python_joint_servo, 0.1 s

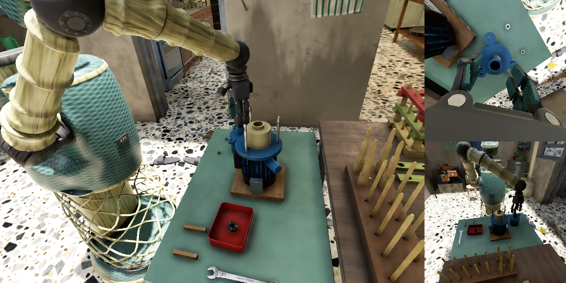R joints 134 -2 59 98 -44 -61 33, 598 234 157, -1 0 -100, -65 76 0, 62. Torso joints 446. Camera 891 -493 597, -42 71 -57, 89 43 -13
arm.servo_j([2.334, -0.031, 1.024, 1.711, -0.760, -1.066, 0.584])
arm.gripper.move(0.062)
torso.move(0.446)

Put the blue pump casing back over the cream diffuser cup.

arm.servo_j([2.321, -0.044, 1.005, 1.719, -0.770, -1.036, 0.590])
arm.gripper.move(0.052)
